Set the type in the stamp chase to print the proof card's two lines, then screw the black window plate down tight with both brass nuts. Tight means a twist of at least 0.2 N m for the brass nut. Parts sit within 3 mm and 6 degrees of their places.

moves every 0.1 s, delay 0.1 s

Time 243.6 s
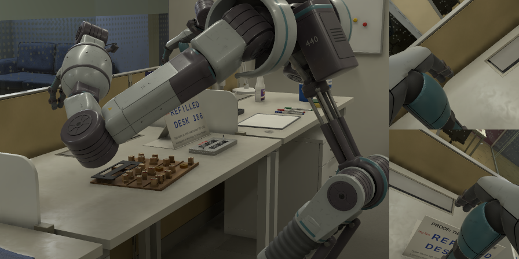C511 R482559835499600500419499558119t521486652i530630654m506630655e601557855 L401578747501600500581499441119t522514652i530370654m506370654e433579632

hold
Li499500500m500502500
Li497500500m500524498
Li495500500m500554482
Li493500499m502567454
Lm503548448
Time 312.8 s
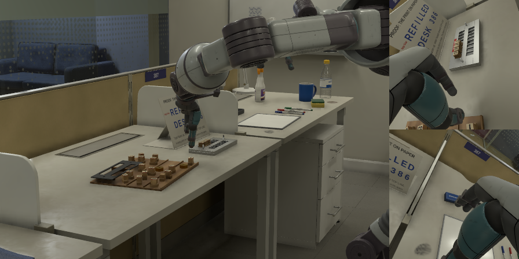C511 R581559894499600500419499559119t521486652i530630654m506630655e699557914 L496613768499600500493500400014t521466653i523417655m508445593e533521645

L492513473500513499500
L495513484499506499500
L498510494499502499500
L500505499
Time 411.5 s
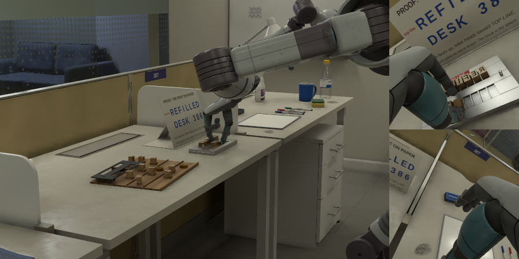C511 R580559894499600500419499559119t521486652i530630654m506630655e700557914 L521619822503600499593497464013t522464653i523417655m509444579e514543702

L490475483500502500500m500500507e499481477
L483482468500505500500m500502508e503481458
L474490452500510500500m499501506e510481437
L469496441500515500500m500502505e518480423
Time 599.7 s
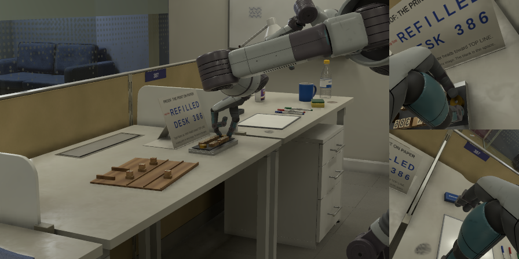C511 R581559894499600500419499559119t521486652i530630654m506630655e700557914 L528623846500600501597500475006t523461652i524424654m509446584e515547732

L498514499499518500500e497496484
L498513500499518500500t501467487m500499497e497496484
L499513500499519500500e497496484
L499513501499519500500
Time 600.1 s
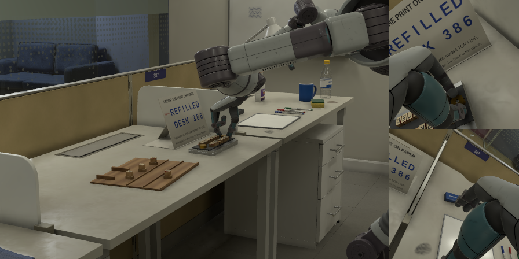C511 R581559894499600500419499559119t521486652i530630654m506630655e700557914 L527623846500600501588500453007t528461652i524424654m509445580e513544726

L499513501499519500500
L499513501499518500500
L499513501500515500500t497467487m500499499
hold
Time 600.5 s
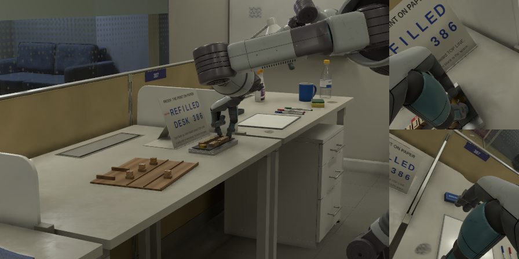C511 R581559893499600500419499559119t521486652i530630654m506630655e700557914 L527623846499600500575501434007t531461652i524424654m509445580e512541720

hold
hold
L501511502499502500500t497483495i503516495
L501509502t500499500i500501500
L501506502t500501500i500499500e500499503
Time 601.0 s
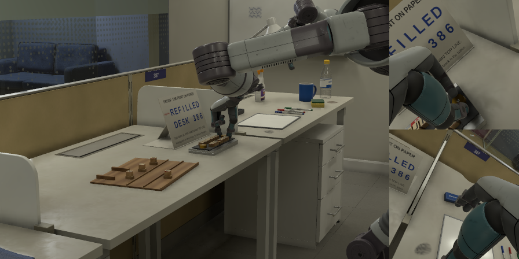C511 R581559894499600500419499559119t521486652i530630654m506630655e700557914 L527623846500600500574500433008t532462652i524424654m509444579e512541720

L501502501t499500500e499496501
L501497501
L501493501500499500500t489502501i500497501m499502514
L501491501500494500500t490497500i500502500m499502512
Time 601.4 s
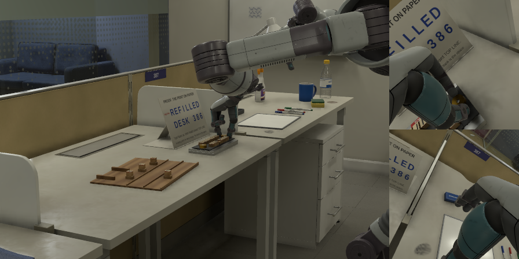C511 R581559894499600500419499559119t521486652i530630654m506630655e700557914 L527622846500600500573500432011t532464652i523421654m509444579e512539720

L501494501500486500500t492495499i500504499m500501506
L501498501500475500500t497501500i499499500m500500503e503508521
L501500501500467500500m500500503
L501500501500465500500i499496501m500500503e507514533
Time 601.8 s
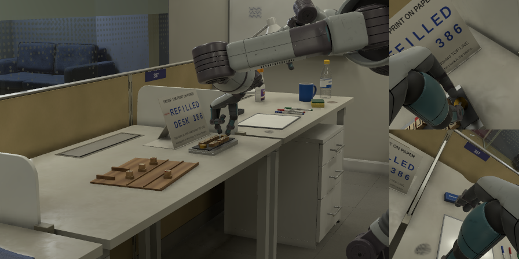C511 R581559894499600500419499559119t521486652i530630654m506630655e699557914 L527620846501600501588500452008t522462652i523422654m509446590e513542727

L502501500499469500500m500499502
L501500499499481501500
L501500500499492501500
L500500500
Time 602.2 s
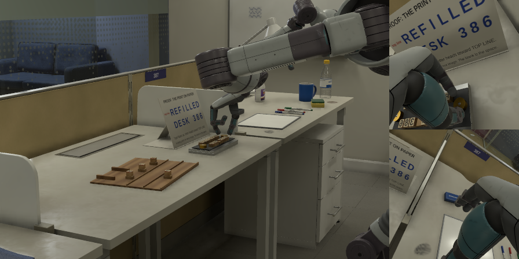C511 R581559894499600500419499559119t521486652i530630654m506630655e699557914 L527619846500600501599500486012t521465653i523419655m509445593e515547735

hold
hold
hold
L500504500
L500508500
